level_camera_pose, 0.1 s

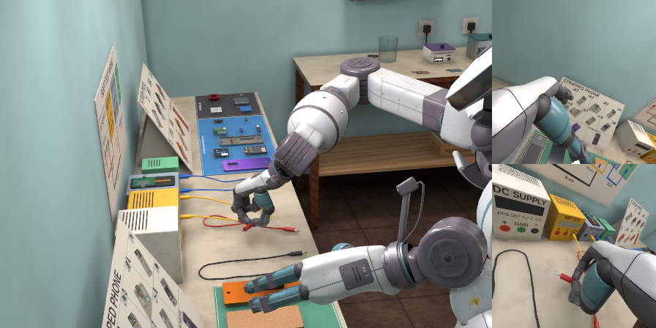R -12 837 1409, -3 100 -4, -80 0 61, 0, tips 23 47 133, 28 66 136, 9 56 78. L 56 569 798, -42 57 70, 86 0 52, 119, tips 21 14 152, 30 -130 154, 6 -130 154. Base. Camera 891, -1 42 91, 100 3 0
R497709602497600496420500561000t500500500i500500500m500500500 L514642449458557570586500552119t500500500i500500500m500500500 B500500500

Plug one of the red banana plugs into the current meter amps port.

R494709603499600499439500579000t502509496i501492495
